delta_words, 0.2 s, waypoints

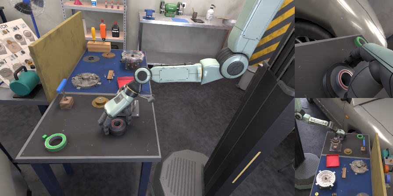R -86 556 504, -1 100 1, -86 -1 -51, 89, tips 19 2 149, 31 110 150, 9 111 150, -14 51 67. Base. Camera 582, 6 61 79, 100 -9 0

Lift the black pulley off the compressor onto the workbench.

R down 4 tipaway 0 close 15t504542496i498479500m500479497r500499501 B500500500
